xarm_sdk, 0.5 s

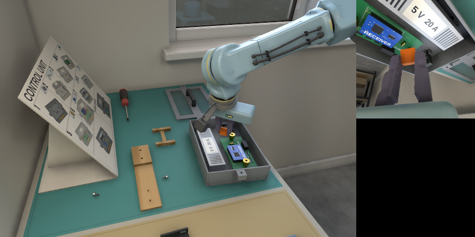R 486 -423 100, -12 -15 -98, 76 -65 0, 18. Base. Camera 738 65 495, -22 -80 -57, -97 26 1
arm.set_servo_cartesian([486.3, -422.9, 100.0, 179.8, 11.1, 49.4])
arm.set_gripper_position(217)
base.move(0.0, 0.0, 0.0)

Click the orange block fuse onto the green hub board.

arm.set_servo_cartesian([461.0, -423.6, 94.9, 179.8, 25.3, 76.2])
arm.set_gripper_position(3)
